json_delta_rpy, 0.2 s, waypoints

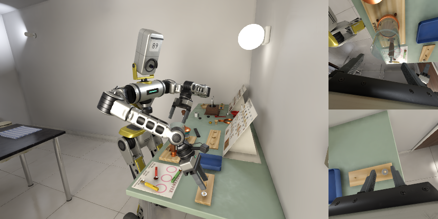R 602 -294 877, 48 14 -87, 26 -96 -1, 42. L 320 -40 1013, -13 -49 -86, 97 -25 -1, 106. Base. Camera 819 -798 1314, -59 76 -26, 80 60 -5

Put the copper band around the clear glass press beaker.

{"right": {"position": {"x": 0.0, "y": 0.1, "z": 0.1}}, "left": {"position": {"x": 8.3, "y": 37.8, "z": 20.9}, "rotation": {"roll": 0.9, "pitch": -0.4, "yaw": 9.5}}, "base": {"forward": 0.0, "left": 0.1, "turn_left": 0.0}}
